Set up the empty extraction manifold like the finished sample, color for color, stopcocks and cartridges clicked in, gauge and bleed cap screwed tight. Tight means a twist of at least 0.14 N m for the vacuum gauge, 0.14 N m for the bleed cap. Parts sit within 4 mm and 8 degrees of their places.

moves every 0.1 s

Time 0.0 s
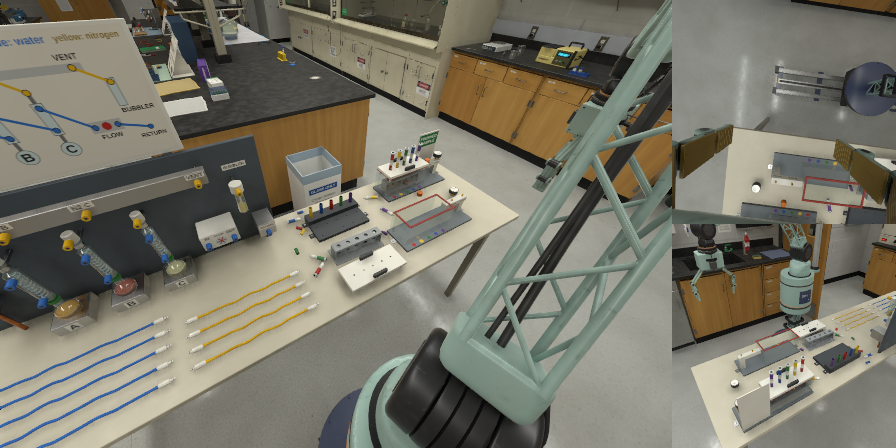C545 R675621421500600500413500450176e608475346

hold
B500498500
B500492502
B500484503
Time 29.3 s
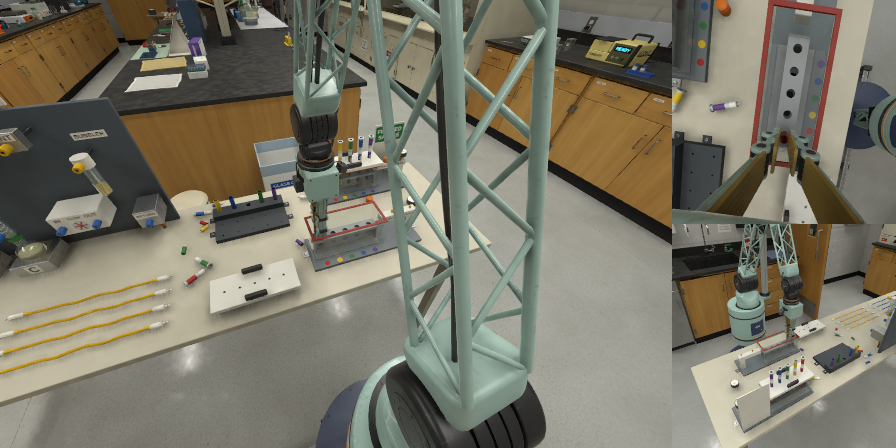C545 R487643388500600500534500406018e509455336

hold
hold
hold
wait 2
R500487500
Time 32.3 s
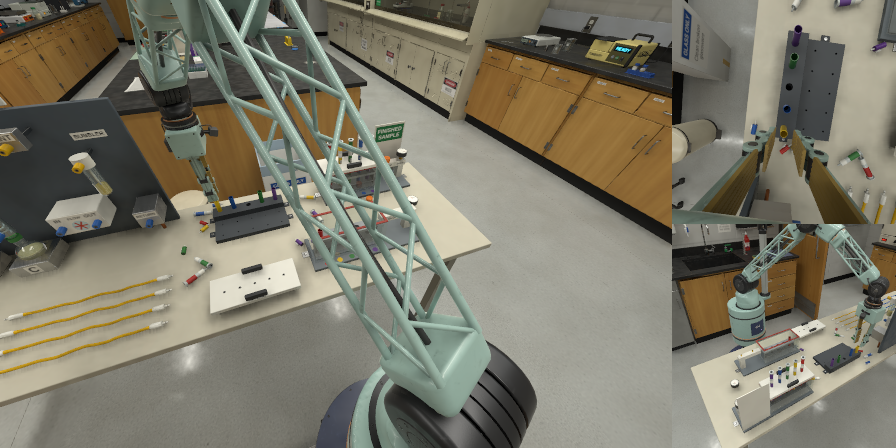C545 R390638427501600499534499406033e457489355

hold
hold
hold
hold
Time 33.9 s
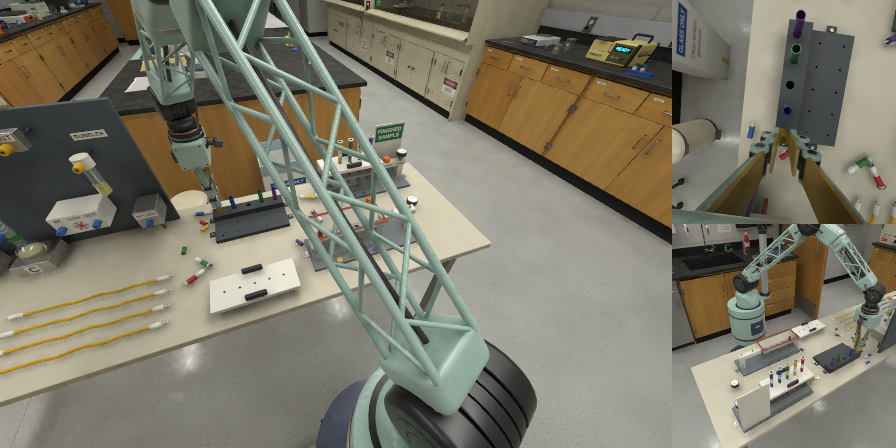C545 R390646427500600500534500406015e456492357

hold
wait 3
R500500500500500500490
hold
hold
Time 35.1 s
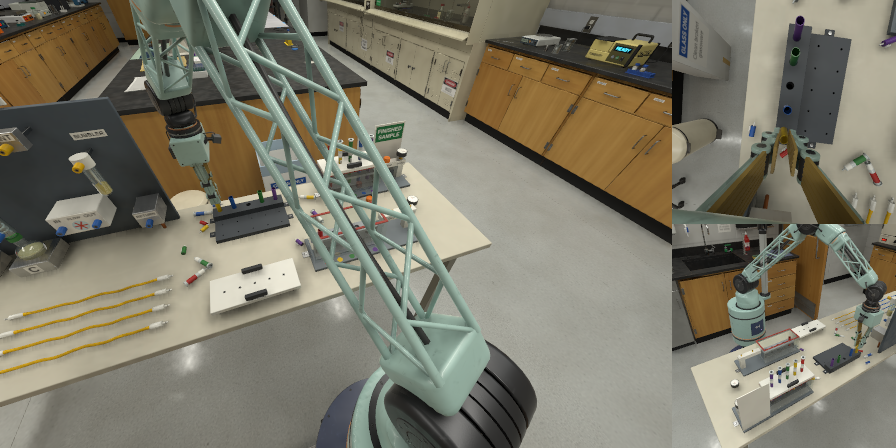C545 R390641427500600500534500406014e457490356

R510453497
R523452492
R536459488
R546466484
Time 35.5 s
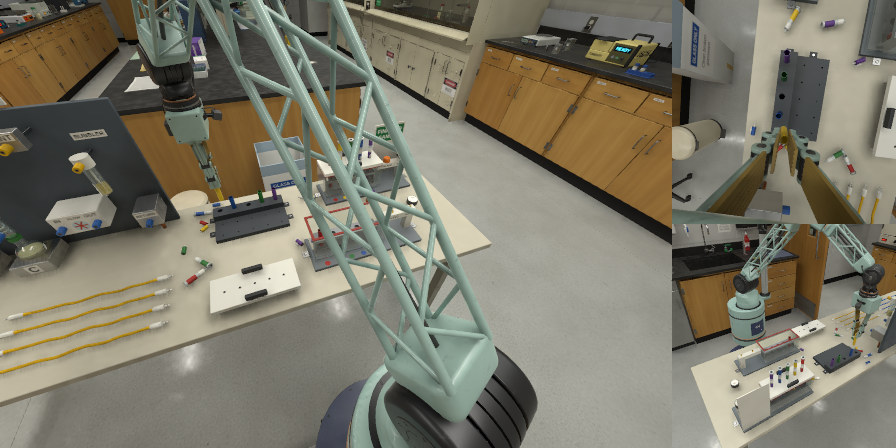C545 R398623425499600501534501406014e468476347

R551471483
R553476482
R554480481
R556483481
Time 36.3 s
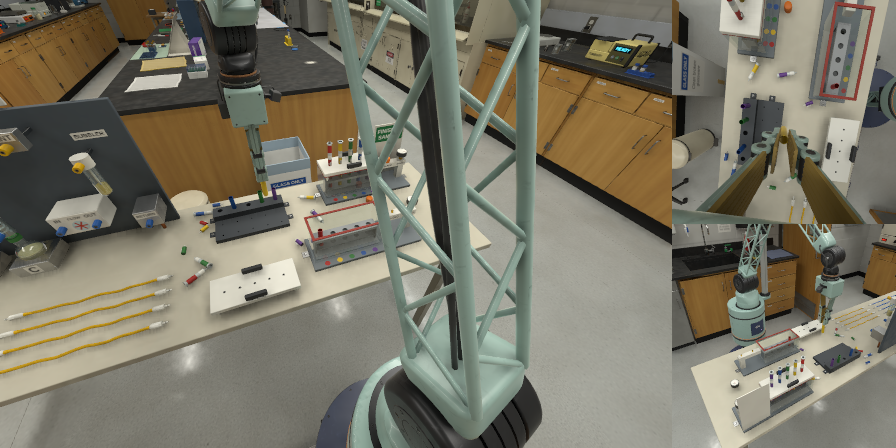C545 R447604408498600501533502406014e501452326

R557495480
R558497480
R558500481
R558506481
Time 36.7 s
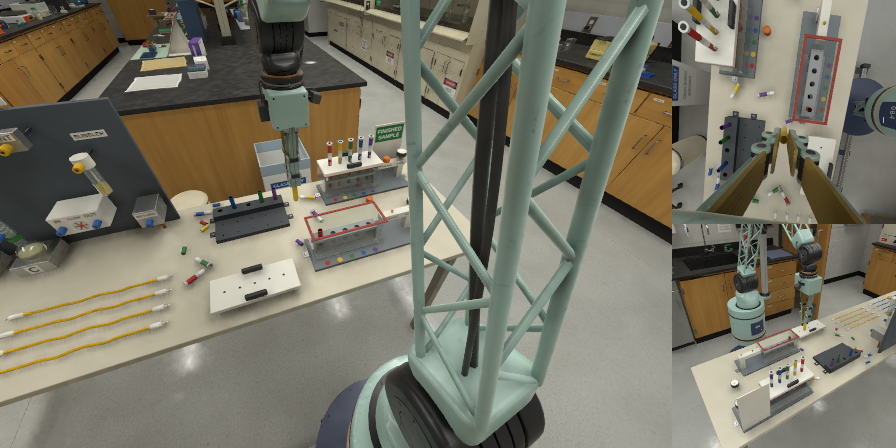C545 R472603399497600501534501406014e515446315

R556512481
R551522482500499497500
R543531485
R526536491
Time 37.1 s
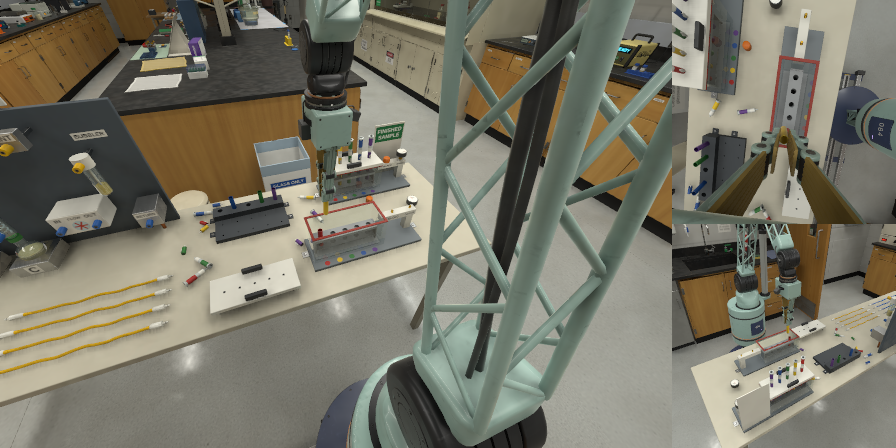C545 R494612392497600501534502406014e523444313

R511534496
R502528499
R500520500
R500513500
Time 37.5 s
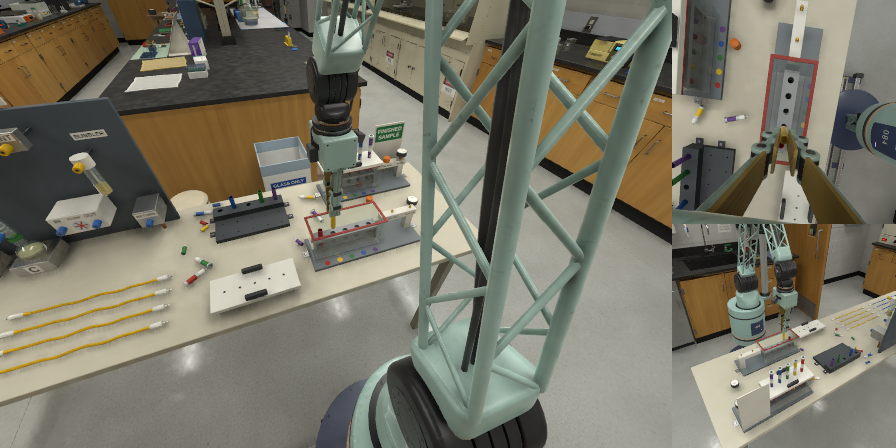C545 R497623391500600500534500406014e520447322

R500509500
hold
hold
hold
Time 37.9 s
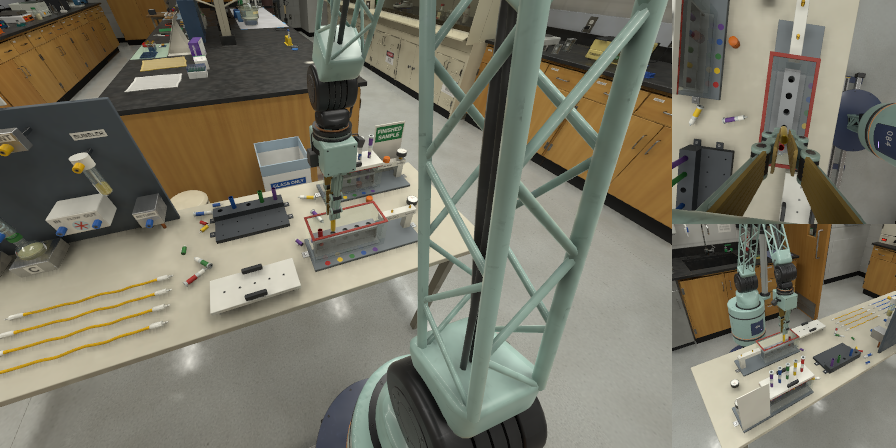C545 R497626391500600500534500406014e520448323

hold
R500505500
R500509500
R499514500
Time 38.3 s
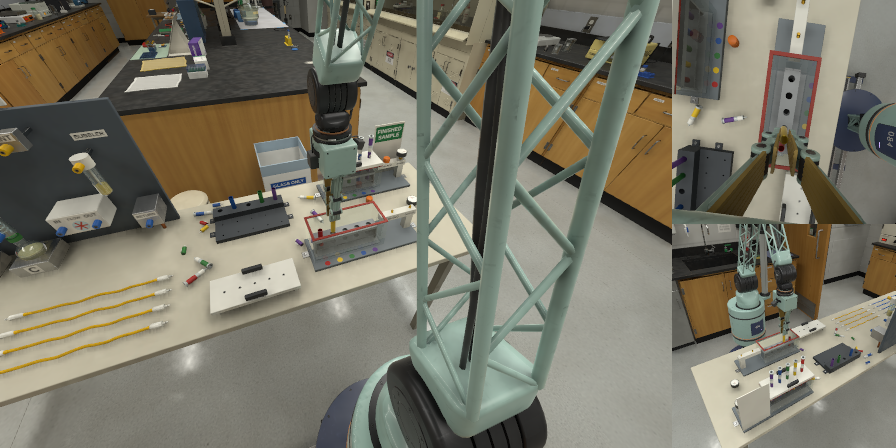C545 R497628391500600500534500406014e519449325

R500518500
R500521500
R500522500
R500520500
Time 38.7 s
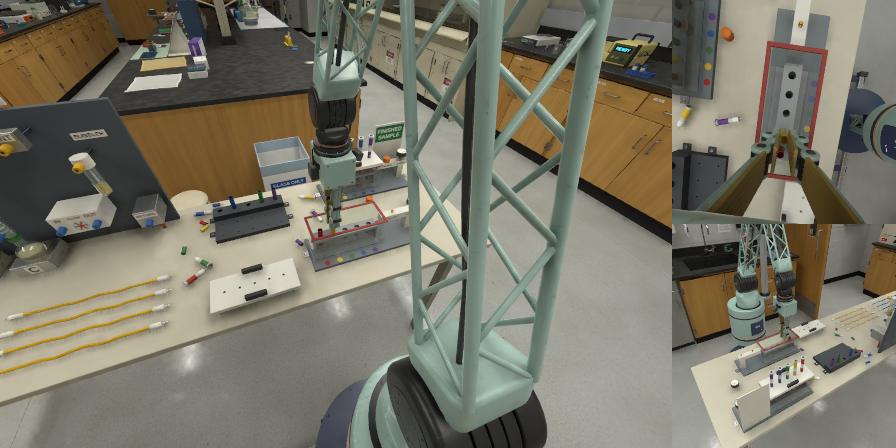C545 R497637391500600500534500406014e517452333

R500517500
R500512500
R500508500
R500504500
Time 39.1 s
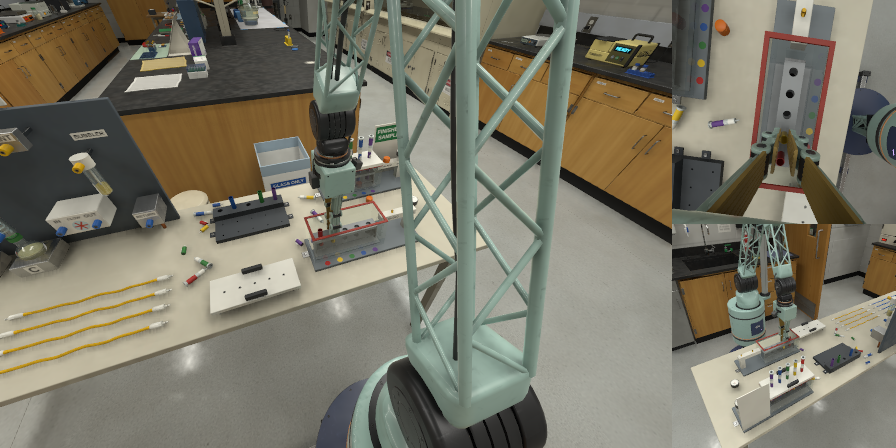C545 R497643391500600500534500406014e515455338

hold
hold
R500500500
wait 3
R500500500500500500511
R500501500
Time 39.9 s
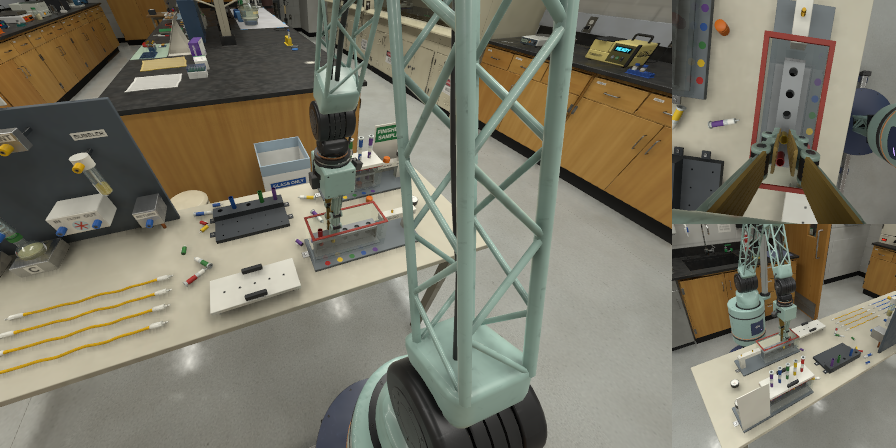C545 R497643391500600500534500406014e515455338

hold
hold
hold
hold
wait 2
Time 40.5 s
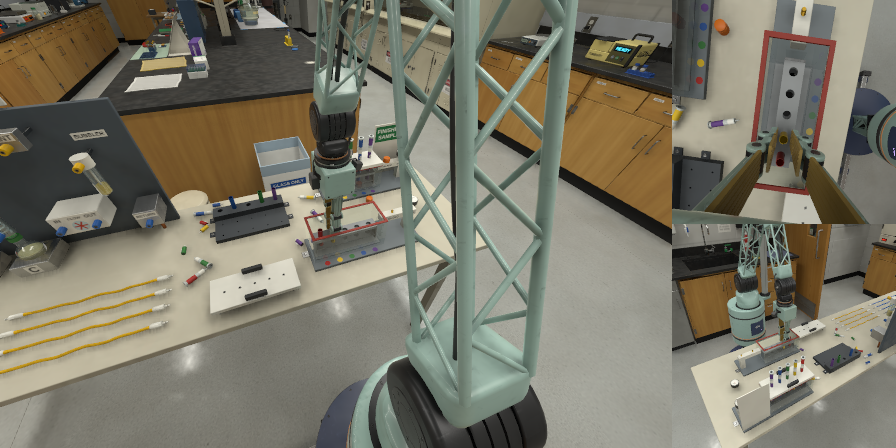C545 R497643391500600500534500406025e515455338

R500487500
R499472500
R494457503
R487452510499500500509
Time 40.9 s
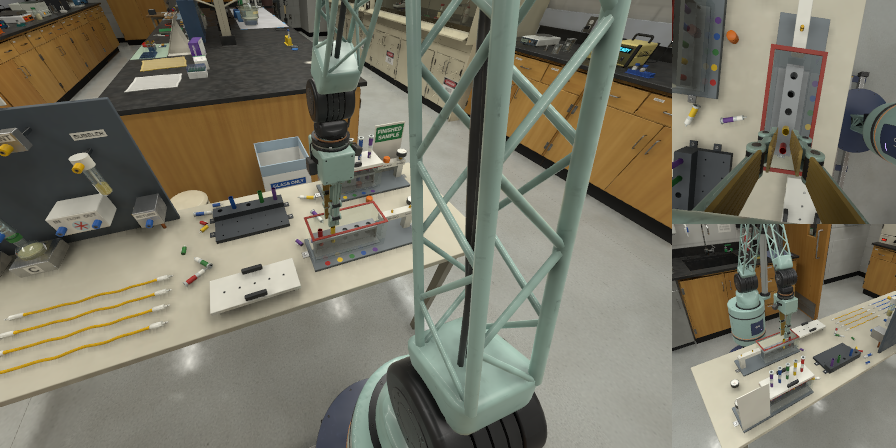C545 R495629392500600501534501406025e518450328

R473456520
R459467529
R451480535
R449487537
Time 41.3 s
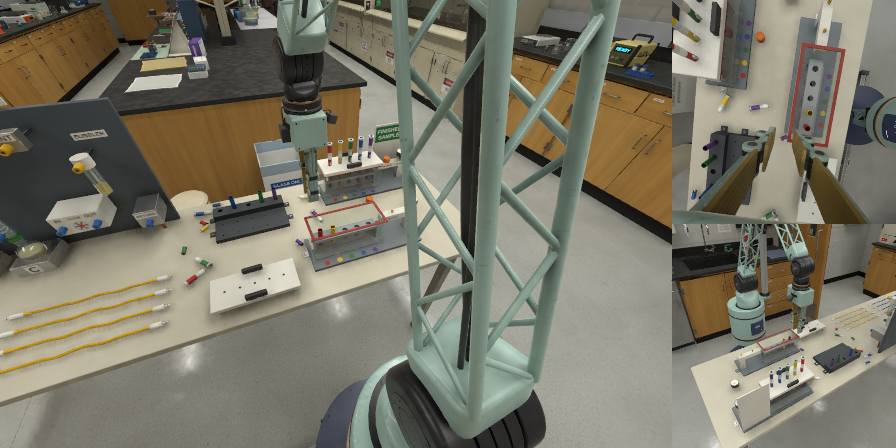C545 R480616403501600500534500406034e513450326

R446495539
R445499538
R446504538
R447508538
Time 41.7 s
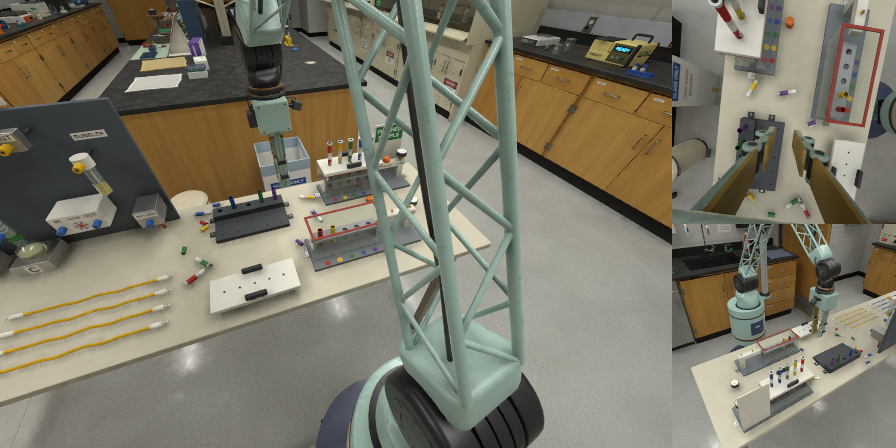C545 R457615419502600499534498406034e500458338

R448514538
R449519537502501502500
R452528534
R458534529
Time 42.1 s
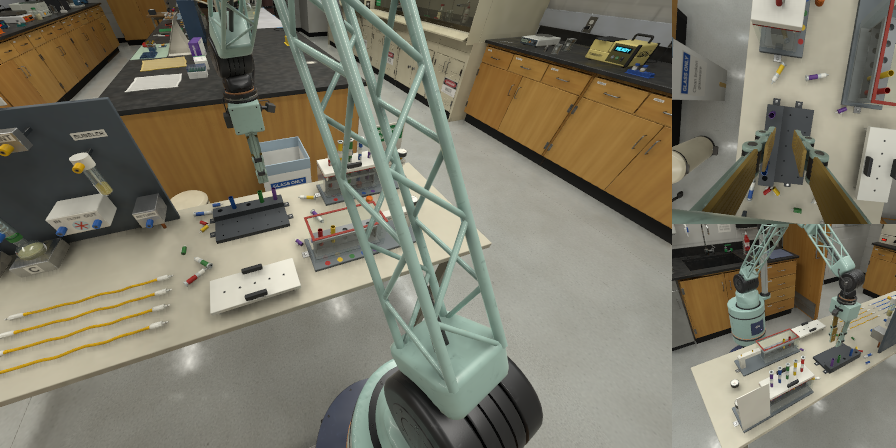C545 R433625436502600498533497406034e485472353

R472536520
R486533511
R495526504
R498519501
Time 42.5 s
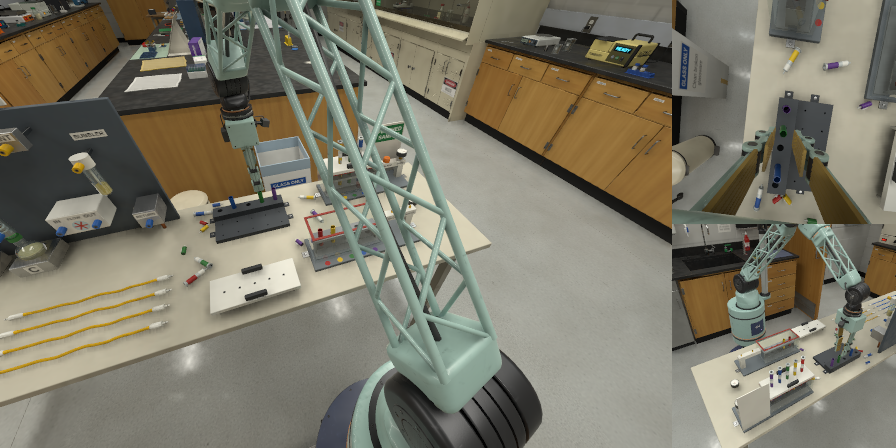C545 R427636440501600499534498406034e478482362

R500510500
hold
hold
hold
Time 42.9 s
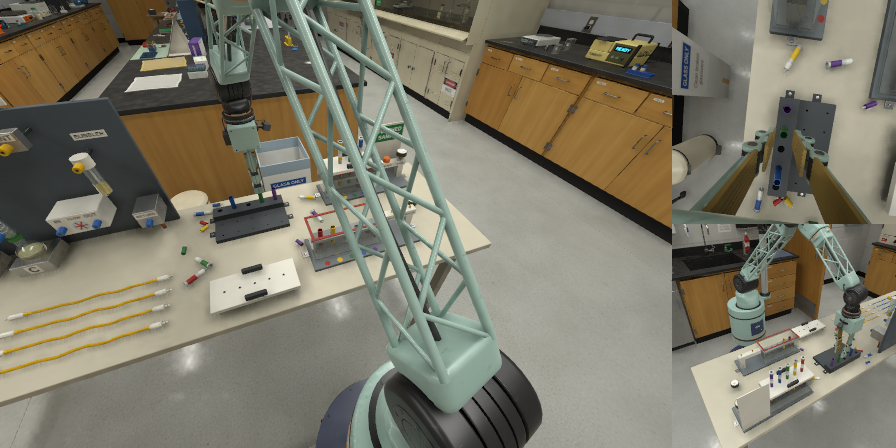C545 R427639440500600500534500406034e478482362

hold
R500504500500500500495
R500508500
R499513500
R499514500
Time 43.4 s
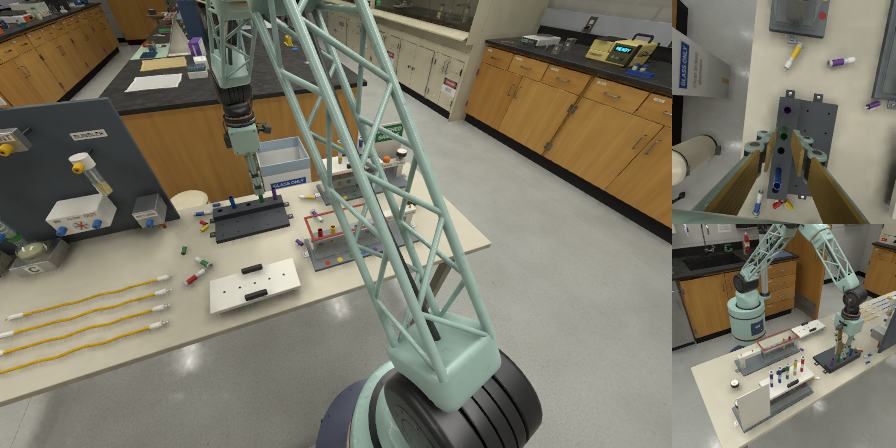C545 R427642440500600500534500406029e477483363

R499514501
R500510501
R500505500
hold
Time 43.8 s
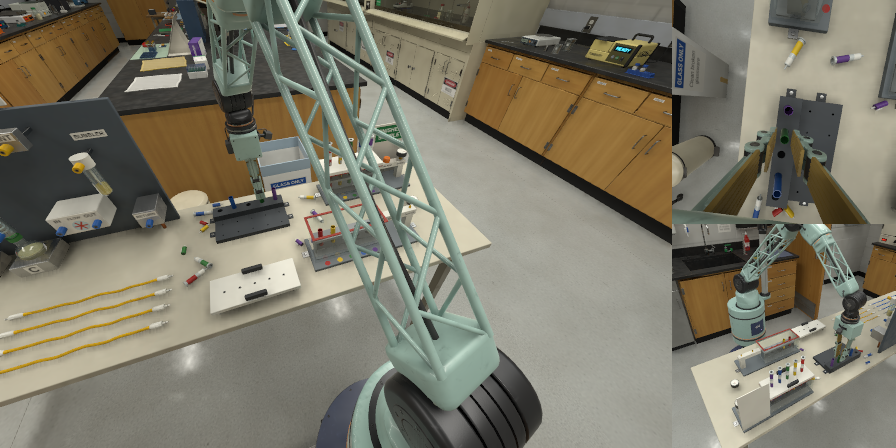C545 R427646440500600500534500406029e476485365

hold
R500500500500500500480
hold
hold
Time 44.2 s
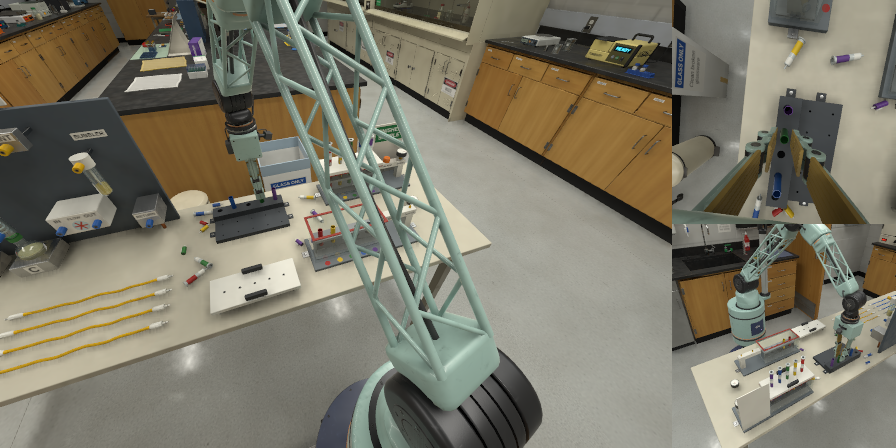C545 R427646440500600500534500406022e476485365

hold
hold
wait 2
R500499500500500500490
hold
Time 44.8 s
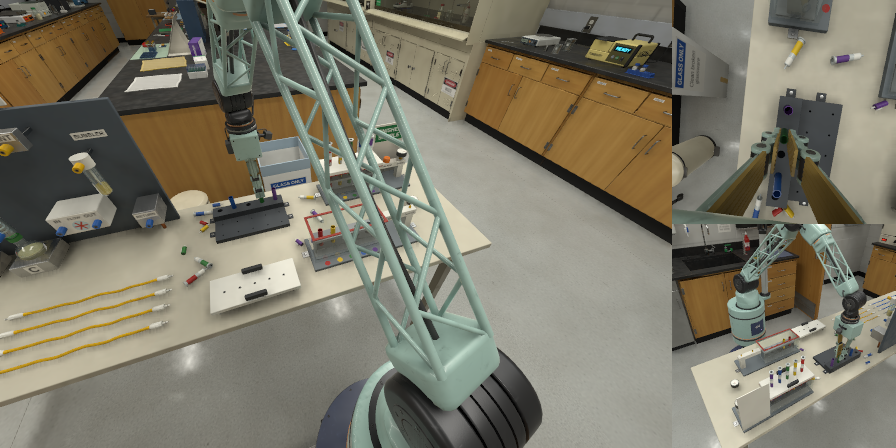C545 R427646440500600500534500406014e476485365

R500500500
hold
hold
hold
R500487500
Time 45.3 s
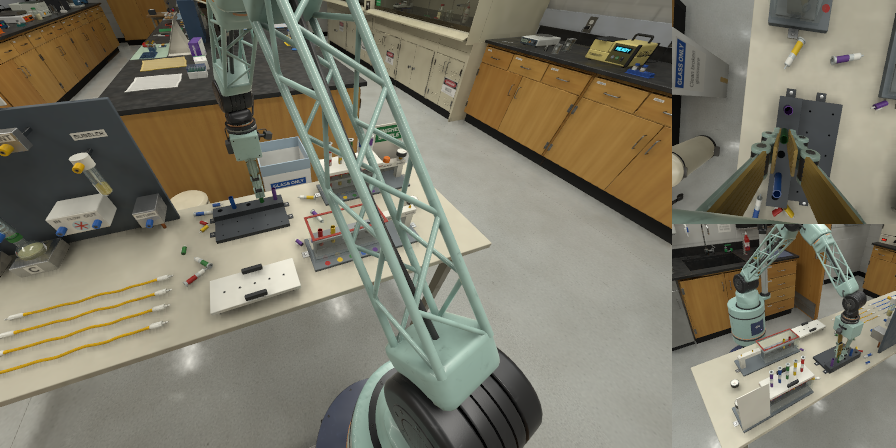C545 R427646440500600500534500406014e476485365

R501472500
R505457497
R510451494
R523449487
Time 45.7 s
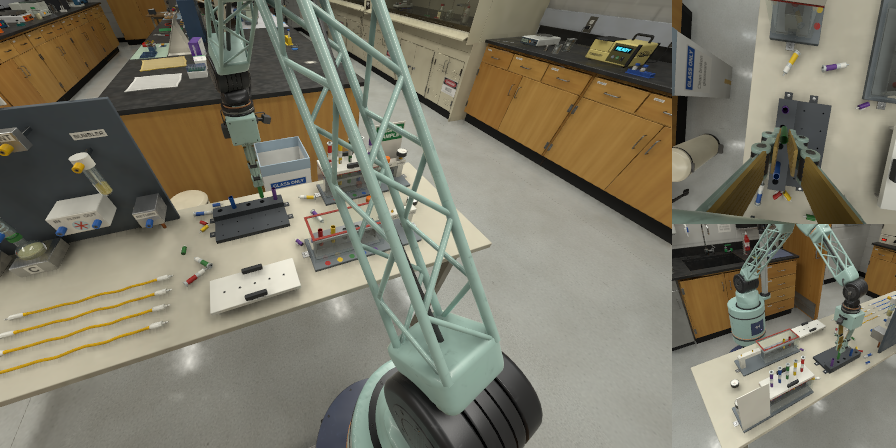C545 R428633440500600501534501406014e481477357

R535455480
R544463475
R548469472
R550475471
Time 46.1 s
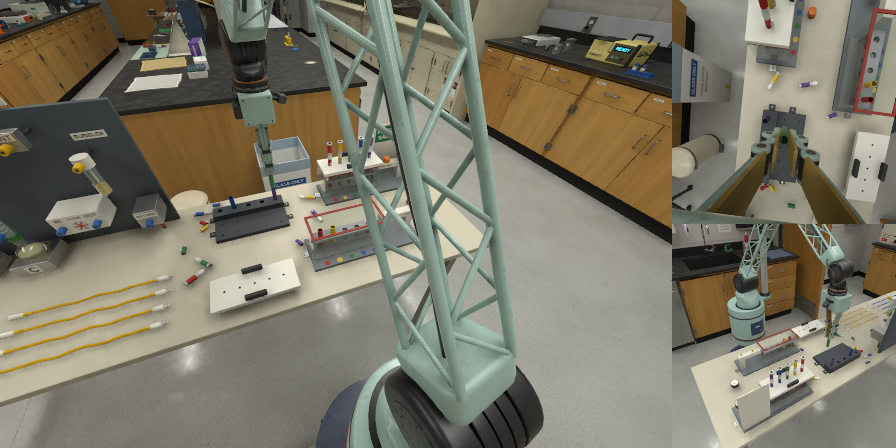C545 R446612429498600502534503406014e496462343

R552479470
R554483470
R555486469
R555491468
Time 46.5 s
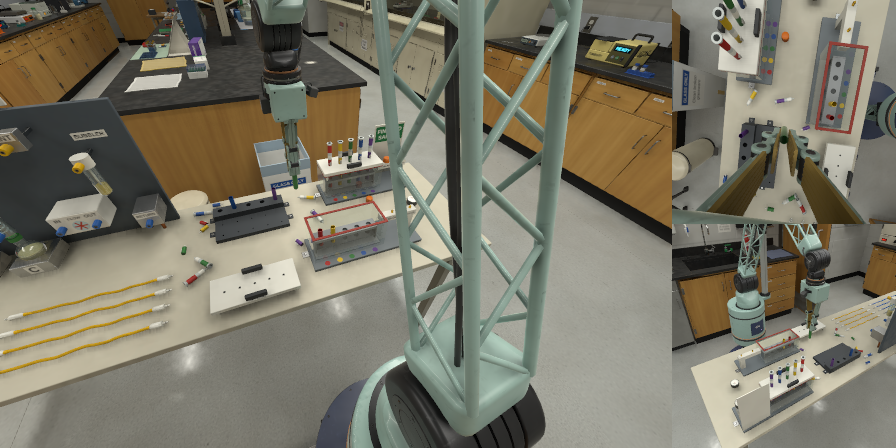C545 R469604416498600502534502406014e511451327

R556494468
R556500469
R555506469
R551519471
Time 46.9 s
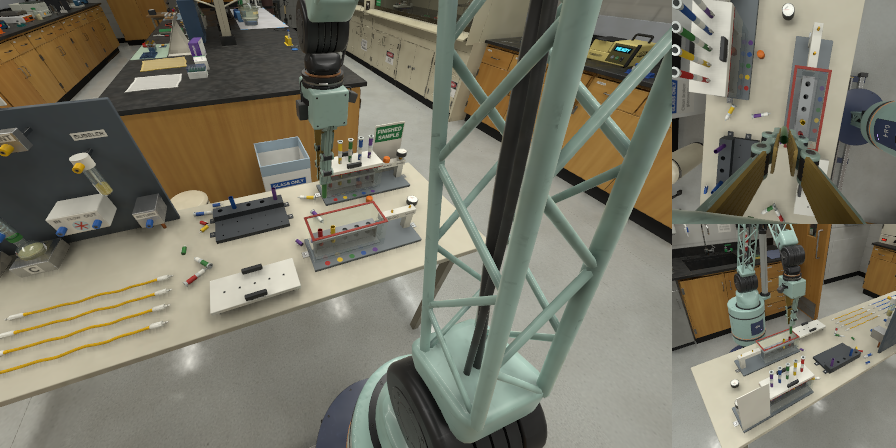C545 R493604403498600501534502406014e523445315

R545530473
R529537483
R512538493
R503532498
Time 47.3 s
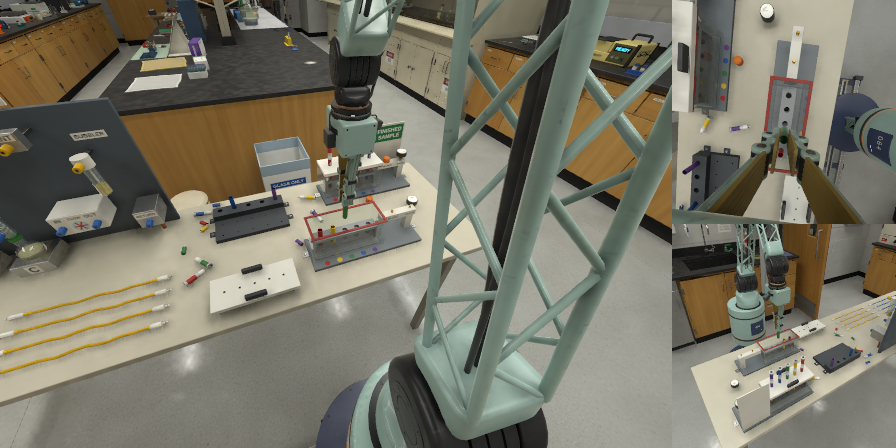C545 R506616395498600500533501406014e526446319

R500523500
R500514499
R500510500
R501505500
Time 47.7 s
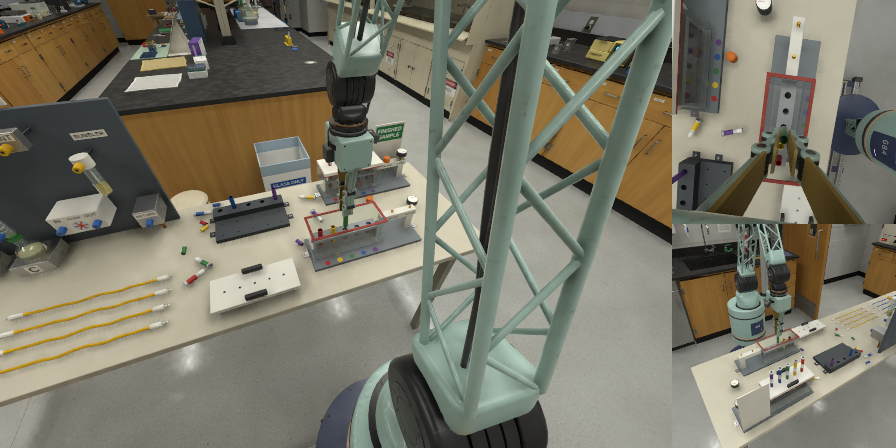C545 R506626395500600500534500406014e524448325

hold
hold
hold
R500504500
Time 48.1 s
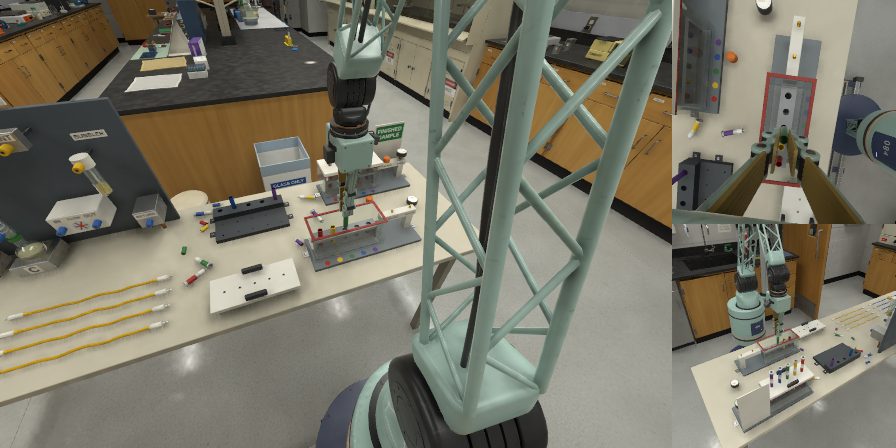C545 R507626395500600500533500406014e524448325

R499509500
R499514500
R500517500
R500521500
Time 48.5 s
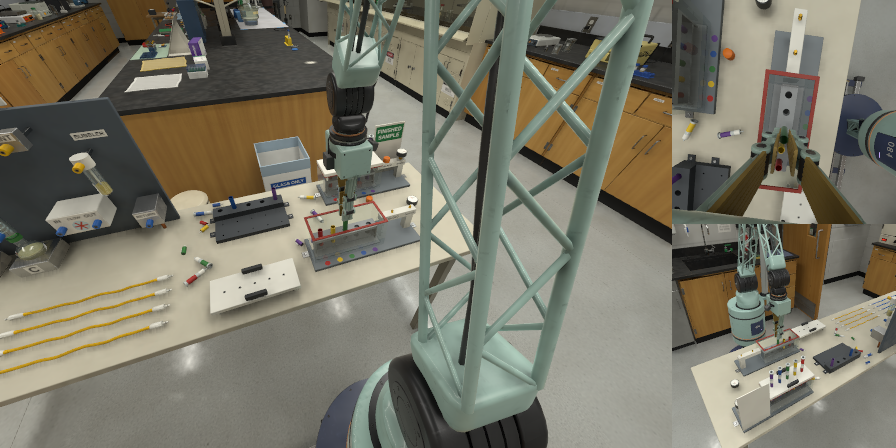C545 R506632395500600500534499406014e523450330

R500523500
R500520499
R500516500
R500512500
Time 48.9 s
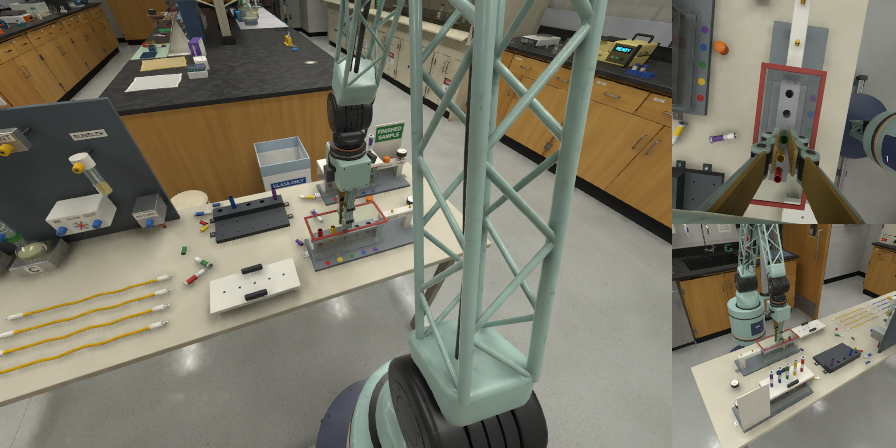C545 R506641395500600500533500406014e521454338

R500509500
R500504500
hold
hold
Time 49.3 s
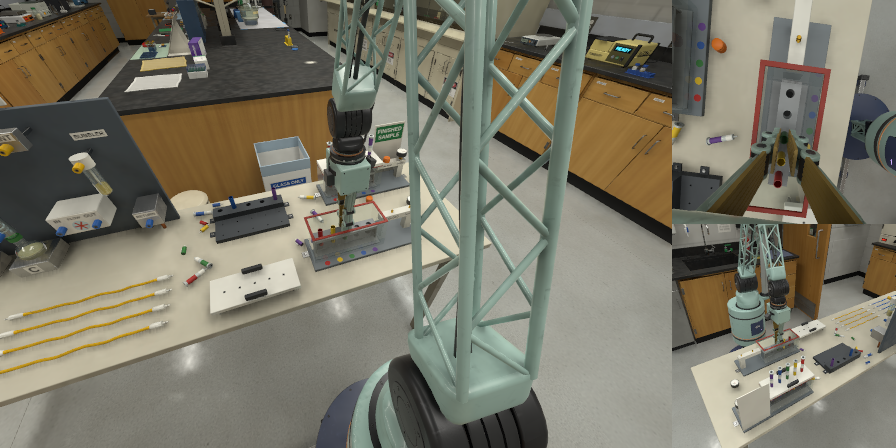C545 R506643395500600500533500406014e520455340

R500500499500500500510
hold
R500500500
hold
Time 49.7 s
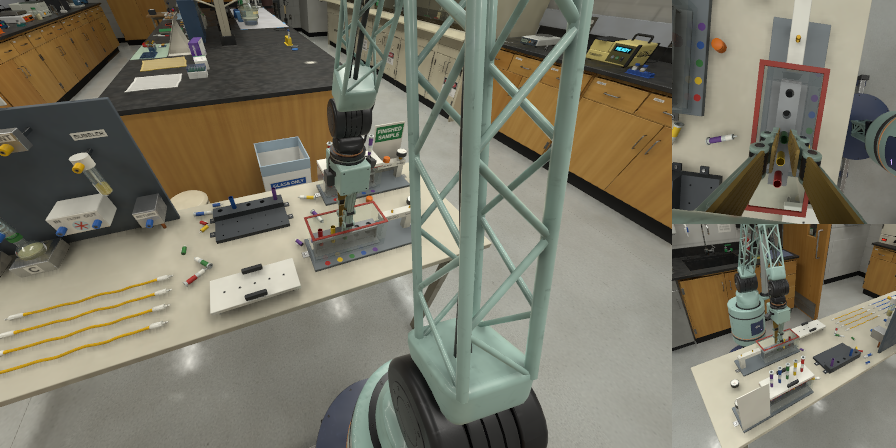C545 R506643395500600500533500406024e520455340

hold
hold
hold
hold
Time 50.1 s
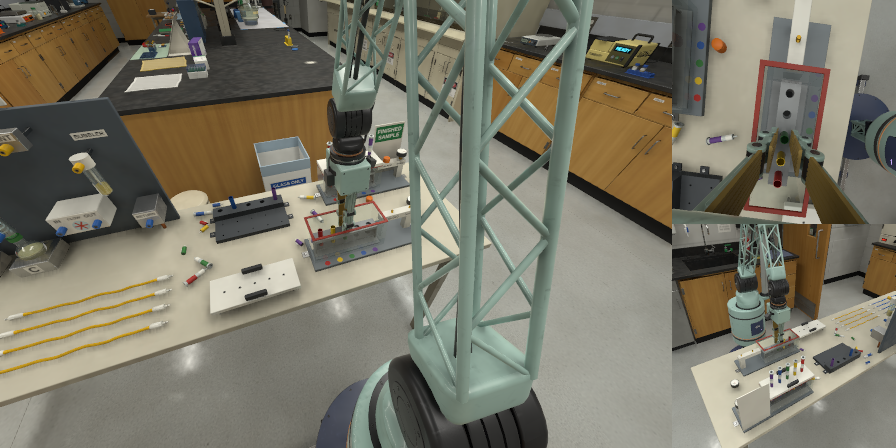C545 R506643395500600500533500406024e520455340

R500487500
R499472500
R494458502
R486453506500500500509
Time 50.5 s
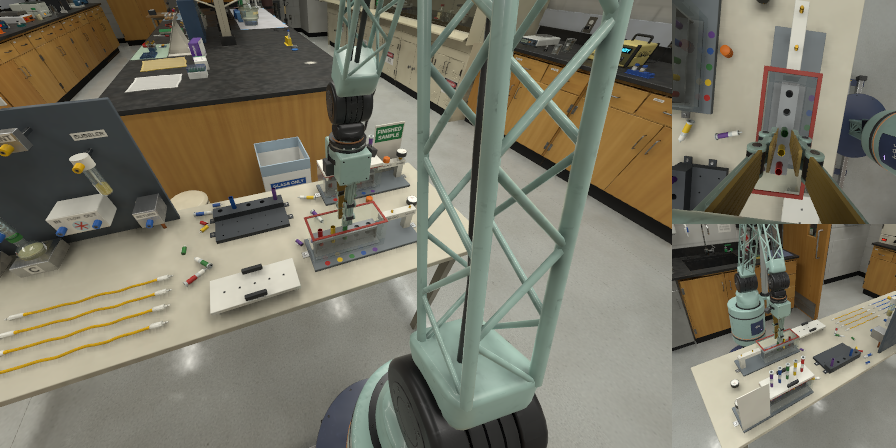C545 R505633395500600501533501406024e522450330

R470456511
R454466517
R444478521
R442484521499499501500
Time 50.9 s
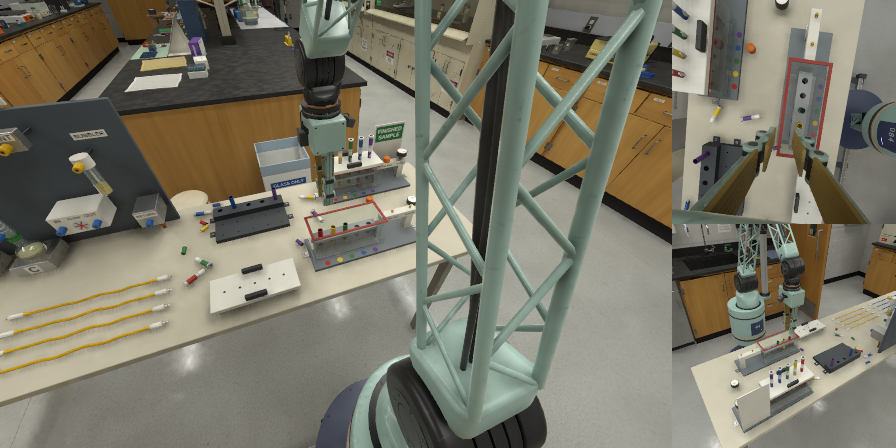C545 R491618400501600501533500406033e517448323

R440490522
R439494522
R439497521
R439500522
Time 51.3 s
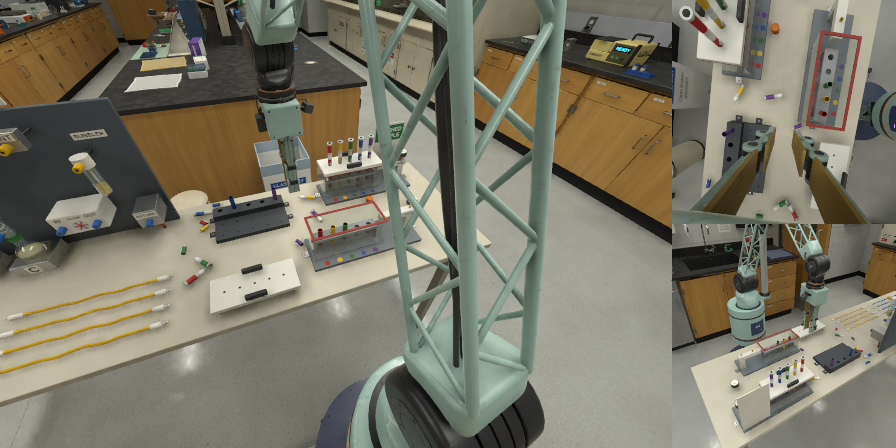C545 R465613409502600500534499406033e505454331

R438503522
R438507522
R439510521
R440512522
